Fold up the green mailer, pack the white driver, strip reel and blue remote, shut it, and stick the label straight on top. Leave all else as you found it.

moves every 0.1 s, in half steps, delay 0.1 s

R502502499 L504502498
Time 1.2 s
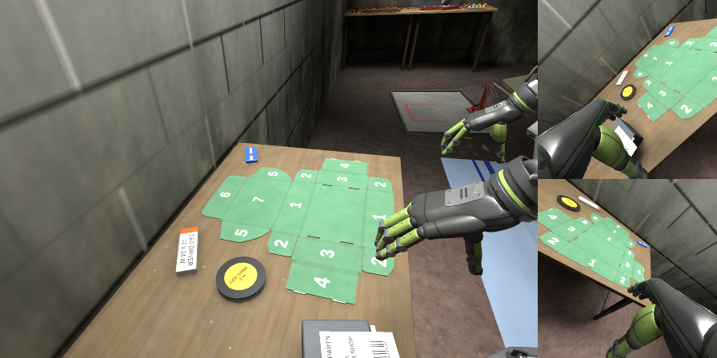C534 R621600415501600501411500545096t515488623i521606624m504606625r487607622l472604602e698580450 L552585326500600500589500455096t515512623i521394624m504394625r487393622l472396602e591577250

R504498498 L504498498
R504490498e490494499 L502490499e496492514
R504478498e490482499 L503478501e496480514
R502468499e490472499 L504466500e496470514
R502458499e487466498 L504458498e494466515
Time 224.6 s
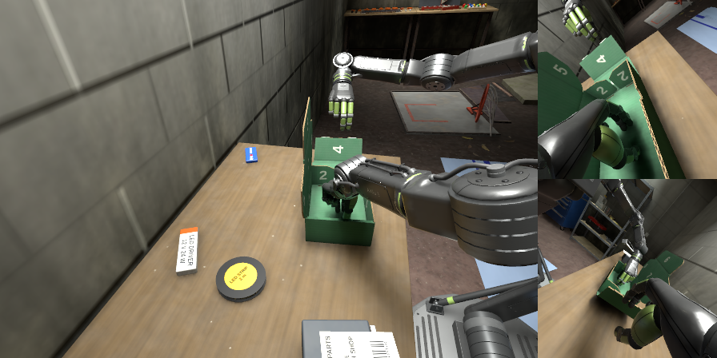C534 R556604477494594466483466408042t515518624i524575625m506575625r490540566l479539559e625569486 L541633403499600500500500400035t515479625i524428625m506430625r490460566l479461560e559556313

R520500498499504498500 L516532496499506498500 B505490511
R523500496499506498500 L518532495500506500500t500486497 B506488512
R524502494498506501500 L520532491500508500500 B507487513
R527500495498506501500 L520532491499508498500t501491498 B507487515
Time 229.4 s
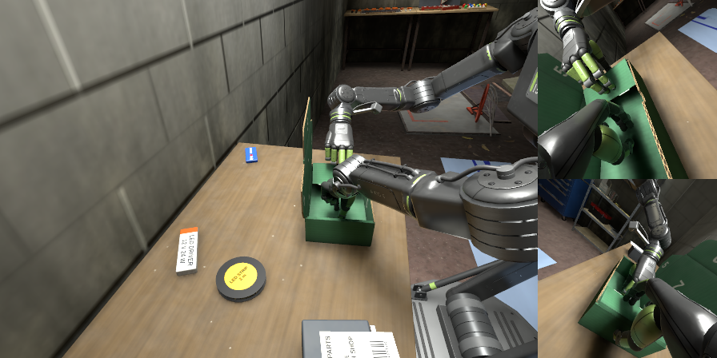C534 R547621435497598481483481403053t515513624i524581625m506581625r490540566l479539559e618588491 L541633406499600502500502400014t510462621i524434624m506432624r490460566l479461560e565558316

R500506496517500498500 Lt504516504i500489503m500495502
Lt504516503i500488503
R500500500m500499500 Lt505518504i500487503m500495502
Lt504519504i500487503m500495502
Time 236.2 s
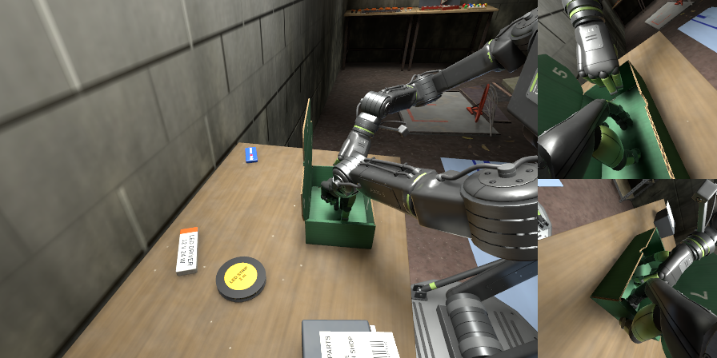C534 R547627437463589528475519405004t514536622i521554622m507555621r490543556l478542550e622586496 L541632405499600501500501400041t515483625i524427626m507428625r490460566l479461560e565557316

R499504498492500489500t507528487i500493497m498489493 Lt501482497
R496500502484498475500t507520492i500497499m499492495 Li500504500
R495496503479496466500t506512497i500500501m500495498r500501499 Lt501496499
R495494503476496465500t504507499i500501501m499498500 Lt500509502i500500501
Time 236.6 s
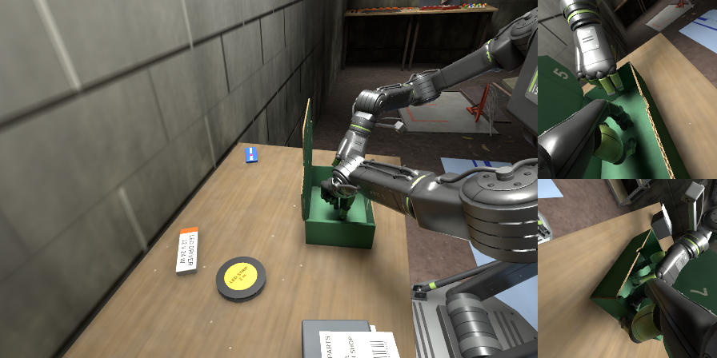C534 R547627437471593522477515404004t515536622i522555623m507555620r490543556l478542550e621585496 L541633407499600504500504400019t515464622i524431625m507429625r490460566l479461560e565559316

R495490503475496466500t502504499i501502500m499500500 Lt499513503
R495488503475496466500t501503499i501502500m500501501 Lt499514503i500498501
R496496502483498477500t500505499i500498500m500498501 Lt499516503
R497506499t499504499r500499500 Lt499518503i500496501
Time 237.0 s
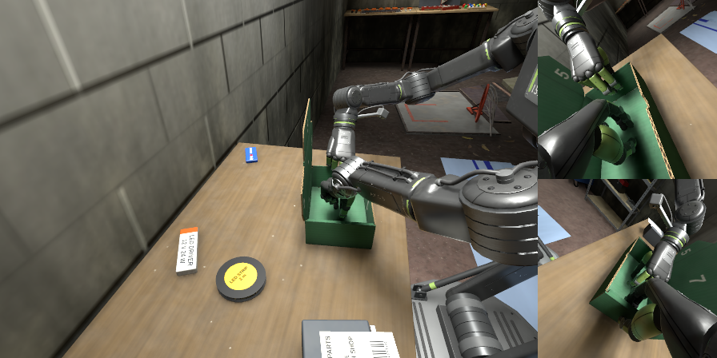C534 R547626437496600503482502402008t516536623i523559624m506558622r490544555l478542550e615583494 L541633407499600505500505400020t516466622i523433625m507429625r490460566l479461560e565559315

R499514498499500498500t499504500i500497500m500497500r500499501 Lt499520503i500495501m499499501
R499518498t499503500i500499500l500500501 Lt499521503i500495501
R500522500t499504499m500499500 Lt500522502m499499500
R501526502i500501500r500499503l501500502 Lt500522502i501495501
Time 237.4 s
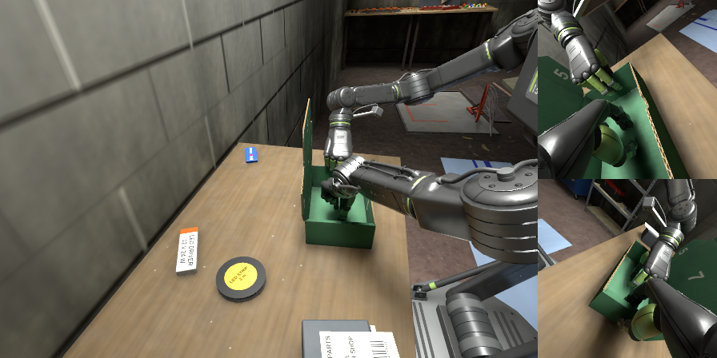C534 R547626437499600499483499402008t516534624i523557624m506557623r490543555l478542550e614583493 L541633407499600504500504400026t515471623i523431625m506428626r490460566l479461560e565559316

R501528502m500500501 Lt500521502i501495501
Rm500502501l501499501 Lt500519502m501500500
Rl501499501 Lt500518502i501494500m501501500
Rr500499504
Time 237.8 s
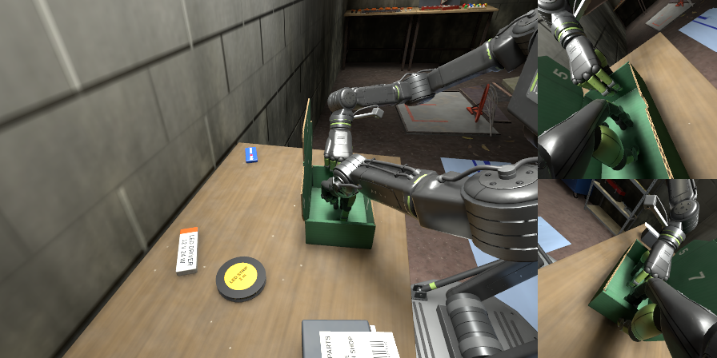C534 R546627437497600500483499402010t516533624i523558624m506558624r490543554l478542552e614584493 L541633406498600503500503400035t515479624i523430626m506427625r490460566l479461560e565558316

hold
R503530501 Lt501511501i500501500
R503536501l500500501 Lt501509501i500504500
R503540501 Lt501506501
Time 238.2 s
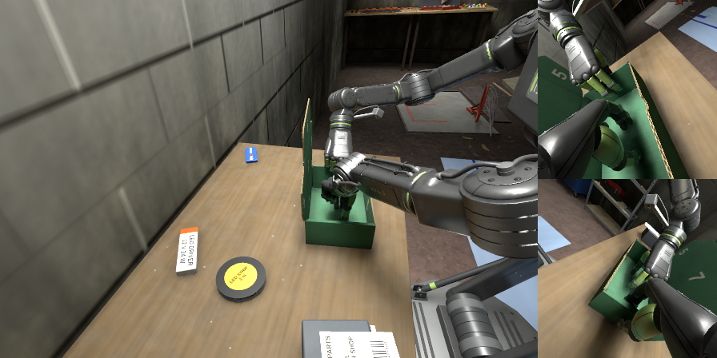C534 R546627437497600500483499402010t516533624i523558624m506559624r490543554l478541552e614584493 L541632406498600501500501400044t515485625i524425625m506428625r490460566l479461560e564558317

R504546503r500499505 Lt501504501
R504546503 Lt501502501
Lt501500501
Lt501499500
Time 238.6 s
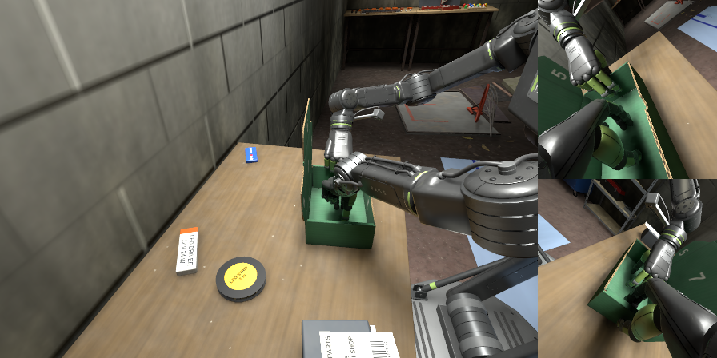C534 R546627436495600500483499401012t516532624i523558624m506559624r490542553l478541553e615584492 L541632406498600501500501400042t514485625i524428625m507428625r490460566l479461560e564557317

Lt502498500
Lt502497500
Lt502496500
Lt502495500
Lt502494500i499501500
Lt502493500
Lt502492499
Lt502491499
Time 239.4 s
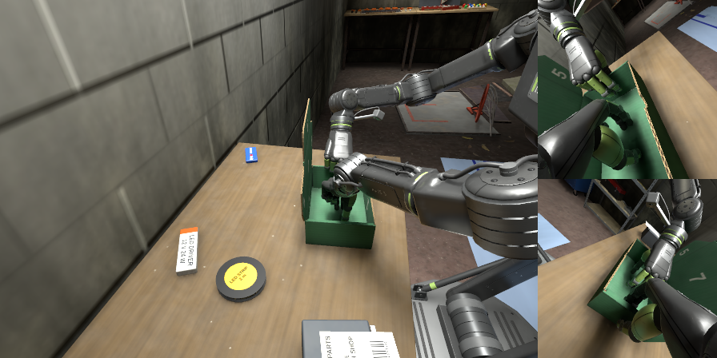C534 R546627436495600500483499401012t516531625i523558624m506559624r490542553l478541553e615584492 L541632406498600501500501400040t515483625i524428626m507428625r490460566l479461560e564558316

Lt502490499
Lt502489499i500502500
Lt502489499
Lt502488499i499503500
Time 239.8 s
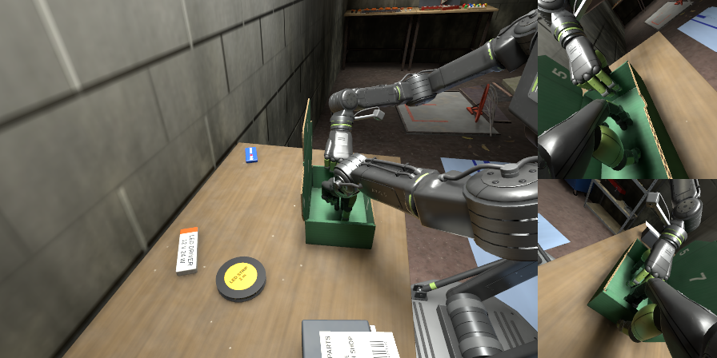C534 R546627436495600500483499401012t516531625i523558624m506559624r490542553l478541553e615584492 L541632405498600501500501400040t515482625i524427626m507428625r490460566l479461560e565558316

Lt502487498i499504499
Lt502486498
hold
Rt500508498 Lt502486499
Lt502486498
Lt502485498
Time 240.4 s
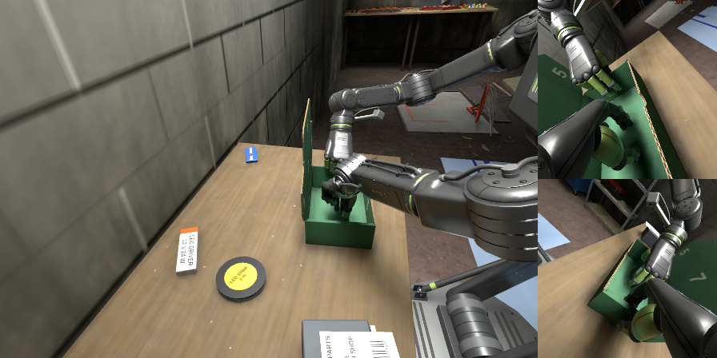C534 R546627436495600500483499401013t516531625i523558624m506559624r490542553l478541553e615584492 L541633405498600501500501400036t515481624i523430625m507428625r490460566l479461560e565558316

Li501499500
Lt502485498i501499501
Lt501484498
R506534506t500506498i500501500m500501500r500501505l501500501 Li501498501
R506518506t500500499i501506501m500506501r500499506l501499502 Lt501484498
R506504506t499493500i501511501m500511501r500498510l500499503 Lt501483498
R503492505t500491500i500512501m500511501l500500504
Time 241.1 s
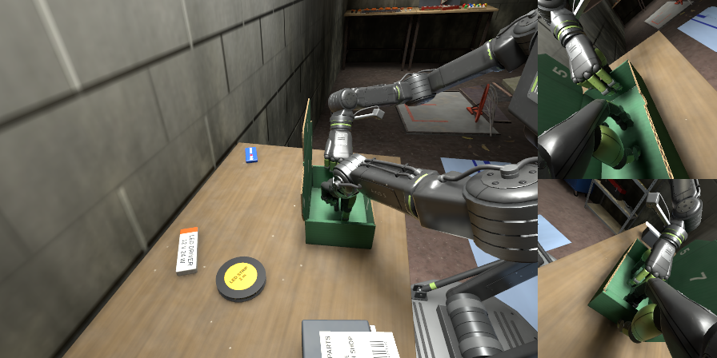C534 R546627436497600501483500401016t515531624i524561625m506562625r490542555l478540554e614584492 L541632405499600501500501400035t516480625i524430625m507428625r490460566l479461560e565557316

R502486504t500491500i500508500r500499508l500500503 Lt500483497i499497500
R499484503t500496500r500500505
R499486503i500501500m500501500l501500501 Lt499483497
R499490503r500500502l501500501
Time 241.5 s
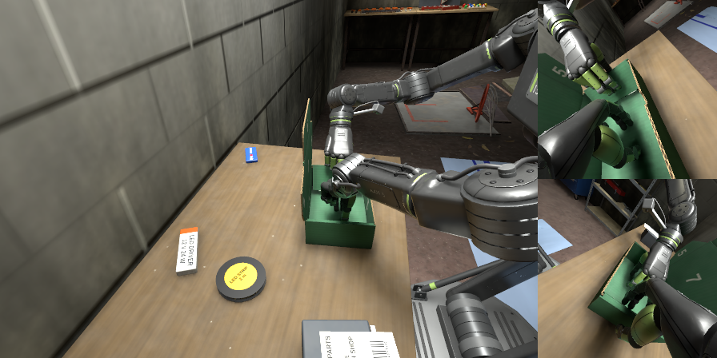C534 R547624437500600500483500402035t515522624i524572625m506572626r490540565l478540558e614583493 L541633404499600500500500400035t516479625i524429625m507428625r490460566l479461560e565557316

Lt499483497
Ri500499500l500499501 Lt499483496i500498501
Rm500499499 Lt498482496
hold
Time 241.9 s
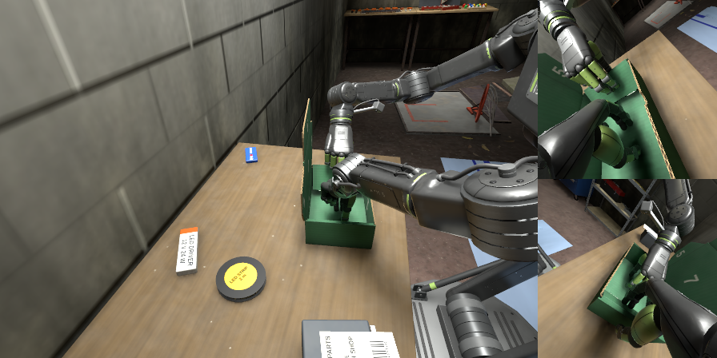C534 R547623437500600500482500402036t515522624i524573626m506573626r490540566l479539559e614582493 L541633405499600500500500400033t516477624i523429625m507429625r490460566l479461560e564557316

Ri500498500m501498499 Lt499490497
Lt500505501i501492502
Lt500513503i501490502m500496501
Rm500498500 Lt501514503i501489502m500495501
